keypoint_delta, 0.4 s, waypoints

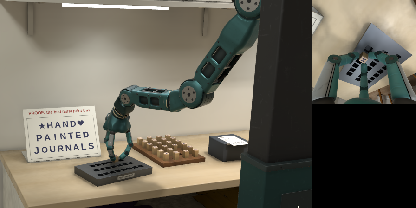R -117 600 1794, -1 100 -3, 67 -1 -74, 28, tips 0 -22 152, 19 11 152, -19 11 152. Base. Camera 649, 1 22 98, 100 -5 0

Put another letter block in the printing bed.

R515474507501500506498499492t500501500i500500500m500500500 B500500500
